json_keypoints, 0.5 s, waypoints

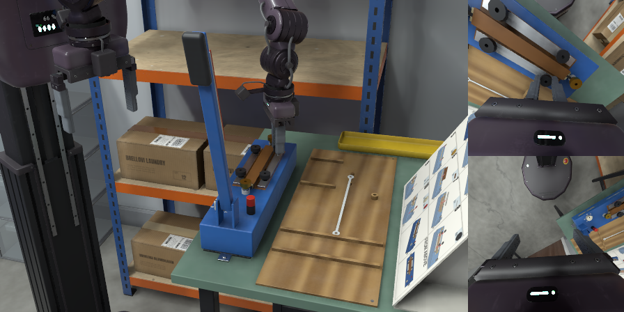R 268 -32 325, 0 0 -100, 0 100 0, 110. L 252 424 93, 0 0 -100, -83 55 0, 22. Base. Camera 1037 -448 676, -65 60 -46, 69 72 -3
{"right": {"points": [268.0, -32.0, 444.5, 267.6, -97.4, 324.7, 267.6, 32.6, 324.3]}, "left": {"points": [251.9, 424.8, 213.0, 234.0, 436.2, 93.0, 269.2, 412.7, 92.9]}, "base": [0.0, 0.0, 0.000]}

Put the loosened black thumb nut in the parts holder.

{"right": {"points": [267.6, -32.1, 444.7, 267.4, -97.3, 324.8, 267.4, 32.7, 324.6]}, "left": {"points": [259.6, 424.3, 235.7, 249.5, 437.4, 115.6, 268.9, 410.3, 115.7]}}
